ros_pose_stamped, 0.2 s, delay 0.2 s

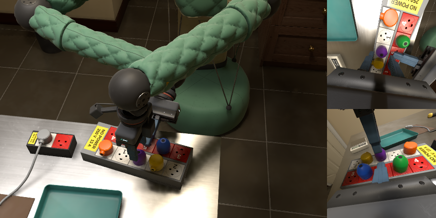R 884 -290 53, 87 -35 -33, -38 -93 -1, 0. L 933 -311 95, 0 0 -100, -93 37 0, 43. Camera 1450 -251 836, -65 1 -76, 4 100 -2
right_pose: {position: {x: 0.8838, y: -0.2901, z: 0.0533}, orientation: {x: 0.801, y: -0.159, z: 0.567, w: 0.107}}
right_gripper: {position: 0.0000}
left_pose: {position: {x: 0.9333, y: -0.3109, z: 0.0952}, orientation: {x: -0.561, y: 0.828, z: 0.000, w: 0.001}}
left_gripper: {position: 0.0435}

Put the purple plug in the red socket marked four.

right_pose: {position: {x: 0.8844, y: -0.2907, z: 0.0358}, orientation: {x: 0.814, y: -0.159, z: 0.549, w: 0.107}}
left_pose: {position: {x: 0.9345, y: -0.3114, z: 0.0620}, orientation: {x: -0.560, y: 0.828, z: 0.001, w: 0.001}}
